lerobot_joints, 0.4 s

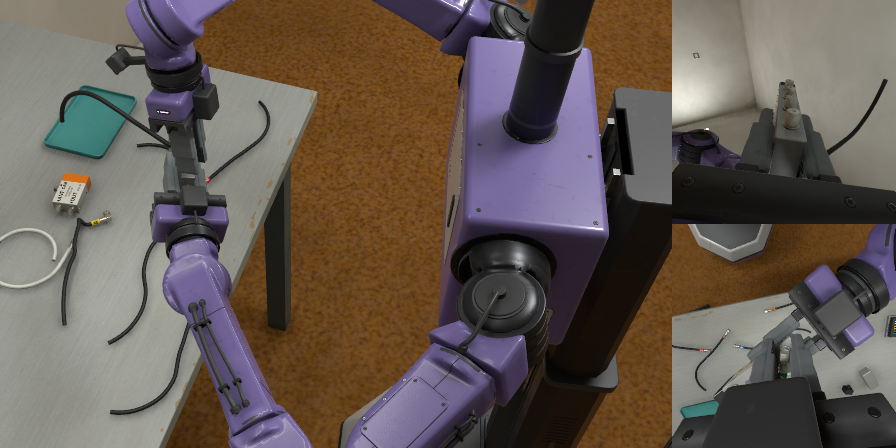R joints 114 14 89 76 -21 -115 -68, 482 30 1155, -10 16 -98, 17 98 14, 17. L joints 76 57 95 117 7 -15 -116, 506 3 1109, 31 -95 0, 92 30 26, 24. Torso joints 762. Camera 231 833 2049, 4 -63 -78, -99 -11 4
{"right_j1.pos": 113.8, "right_j2.pos": 13.6, "right_j3.pos": 88.8, "right_j4.pos": 76.1, "right_j5.pos": -21.0, "right_j6.pos": -115.1, "right_j7.pos": -67.6, "right_grip.pos": 18, "left_j1.pos": 75.5, "left_j2.pos": 57.2, "left_j3.pos": 94.5, "left_j4.pos": 116.7, "left_j5.pos": 7.4, "left_j6.pos": -14.8, "left_j7.pos": -115.7, "left_grip.pos": 26, "t1.pos": 762.5}

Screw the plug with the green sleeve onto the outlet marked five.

{"right_j1.pos": 112.5, "right_j2.pos": 7.9, "right_j3.pos": 91.1, "right_j4.pos": 71.2, "right_j5.pos": -18.5, "right_j6.pos": -129.6, "right_j7.pos": -83.1, "right_grip.pos": 18, "left_j1.pos": 75.6, "left_j2.pos": 57.0, "left_j3.pos": 94.5, "left_j4.pos": 116.7, "left_j5.pos": 7.3, "left_j6.pos": -14.7, "left_j7.pos": -115.7, "left_grip.pos": 0, "t1.pos": 762.2}
